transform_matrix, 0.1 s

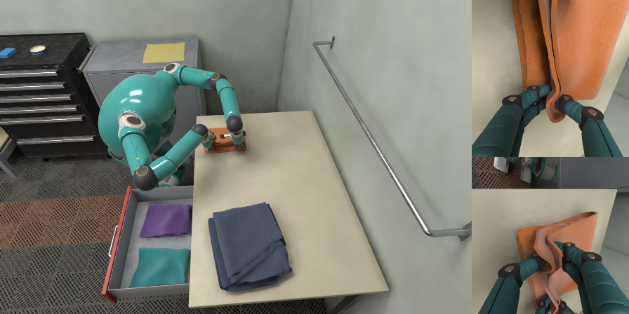R 415 -71 837, -3 56 -83, -28 79 55, 0, tips 0 -7 145, 12 9 147, -12 9 148. L 548 -24 834, -3 45 -89, -30 85 44, 0, tips 0 10 146, 12 -6 147, -12 -6 147. Base. Camera 802 -977 1802, -18 65 -74, 96 27 0
right matrix: -0.959 -0.282 -0.031 0.415 -0.250 0.788 0.562 -0.071 -0.134 0.547 -0.827 0.837; gripper: 0.000; thumb: 0.000 -0.007 0.145; index: 0.012 0.009 0.147; middle: -0.012 0.009 0.148
left matrix: -0.952 -0.303 -0.035 0.548 -0.286 0.848 0.447 -0.024 -0.106 0.436 -0.894 0.834; gripper: 0.000; thumb: 0.000 0.010 0.146; index: 0.012 -0.006 0.147; middle: -0.012 -0.006 0.147
base: 0.000 0.000 0.000

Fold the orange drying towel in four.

right matrix: -0.959 -0.283 -0.031 0.415 -0.251 0.789 0.561 -0.071 -0.134 0.546 -0.827 0.839; thumb: 0.000 0.012 0.134; index: 0.012 -0.006 0.139; middle: -0.012 -0.010 0.138
left matrix: -0.953 -0.302 -0.037 0.548 -0.285 0.844 0.454 -0.024 -0.106 0.443 -0.890 0.836; thumb: 0.000 -0.012 0.134; index: 0.012 0.010 0.139; middle: -0.012 0.009 0.139
